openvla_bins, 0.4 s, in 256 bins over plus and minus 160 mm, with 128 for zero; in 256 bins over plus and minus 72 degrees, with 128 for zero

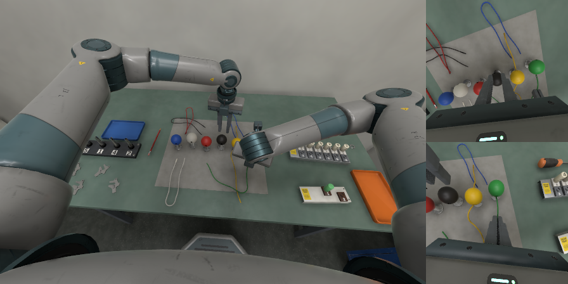R 156 72 673, 17 22 96, 92 31 -23, 3. L 49 -58 712, 0 60 80, 97 19 -15, 24. Base. Camera 646, 0 -60 -80

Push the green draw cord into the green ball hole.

128 126 131 128 128 128 0 128 128 128 128 128 128 47 128 128 128
